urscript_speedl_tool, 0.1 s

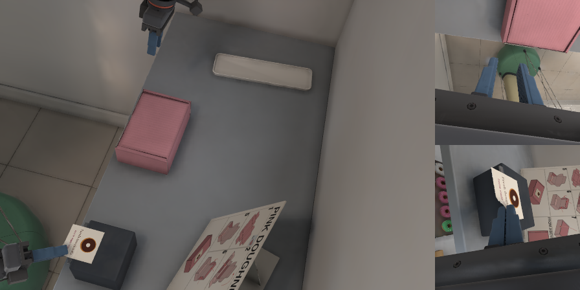R -264 1004 375, 86 36 37, 41 -91 -8, 0. L -94 863 873, -15 98 -14, -25 -17 -95, 29. Base. Camera 1889, 7 83 55, 100 -8 0

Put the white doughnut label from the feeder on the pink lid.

speedl(in_tool([0.007, 0.023, -0.008, 0.26, -0.20, -0.31]), a=5) # right
rq_move(255) # right
speedl(in_tool([0.003, -0.004, 0.003, 0.00, 0.00, 0.00]), a=5) # left
rq_move(188) # left
set_base([0.000, 0.000, 0.00])
